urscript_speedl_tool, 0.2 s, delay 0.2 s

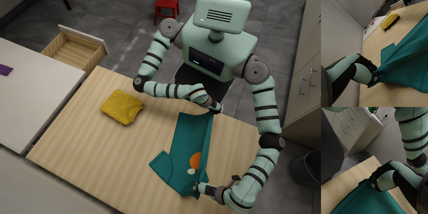R 257 872 405, 7 100 -2, 96 -7 -26, 0, tips 15 36 102, 18 49 105, 8 47 104. L 155 872 39, -11 99 3, 96 12 -27, 0, tips 14 -36 102, 17 -49 105, 3 -46 104. Base. Camera 995, -2 89 45, 100 2 0

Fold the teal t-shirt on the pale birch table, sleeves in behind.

speedl(in_tool([0.000, 0.000, 0.000, 0.00, 0.00, 0.00]), a=5) # right
rq_move(255) # right
set_thumb([0.000, 0.000, 0.000]) # right
set_index([0.000, 0.000, 0.000]) # right
set_middle([0.000, 0.000, 0.000]) # right
speedl(in_tool([0.000, -0.001, -0.002, 0.00, 0.00, 0.00]), a=5) # left
rq_move(255) # left
set_thumb([0.000, 0.000, 0.000]) # left
set_index([0.000, 0.000, 0.000]) # left
set_middle([0.000, 0.000, 0.000]) # left
set_base([0.000, 0.000, 0.00])
